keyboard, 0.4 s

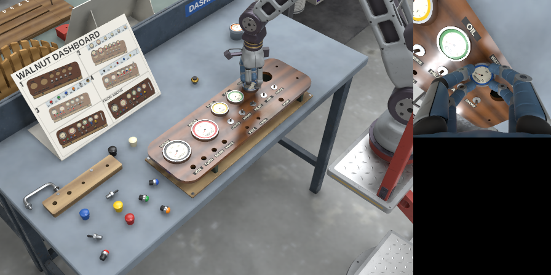R 142 1094 1235, 0 100 0, -16 0 99, 24, tips 18 -20 146, 18 19 146, -18 20 146, -18 -20 146. Base. Camera 1184, 0 74 67, 100 0 0

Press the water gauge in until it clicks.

> a1 r10 w12 z16 thumb 1 -8 0 index 0 9 1 middle 0 8 2 ring 0 -9 2
